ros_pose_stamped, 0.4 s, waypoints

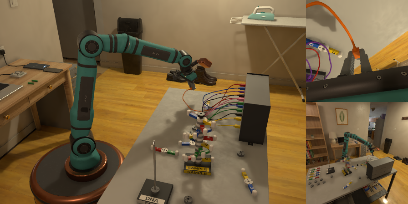R 617 465 94, 22 28 -93, -77 64 0, 15. Base. Camera 917 -1151 897, -29 82 -49, 95 32 -2
pose: {position: {x: 0.6173, y: 0.4654, z: 0.0942}, orientation: {x: -0.417, y: 0.890, z: 0.079, w: 0.163}}
gripper: {position: 0.0147}
base: {forward: 0.0000, left: 0.0000, turn_left: 0.000}

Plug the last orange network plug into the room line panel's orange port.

pose: {position: {x: 0.6038, y: 0.3674, z: 0.1753}, orientation: {x: -0.306, y: 0.939, z: 0.048, w: 0.151}}
gripper: {position: 0.0000}
base: {forward: 0.0002, left: 0.0000, turn_left: 0.000}
